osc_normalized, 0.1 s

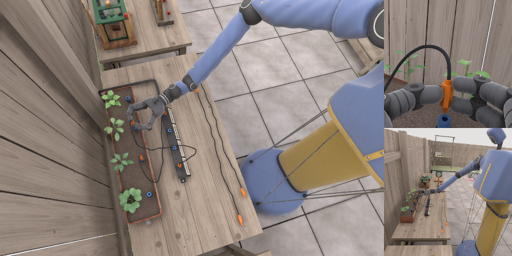R 866 -490 181, 94 34 0, 34 -94 5, 9, tips 0 -17 157, 15 14 160, -15 14 160. Base. Camera 813 -18 1170, -19 -33 -93, -92 39 5

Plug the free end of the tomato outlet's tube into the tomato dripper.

[0.000, 0.000, 0.000, 0.000, 0.000, 0.000, 1.00, 0.000, 0.000, 0.000, 0.000, 0.000, 0.000, 0.000, 0.000, 0.000, 0.000, 0.000, 0.000]
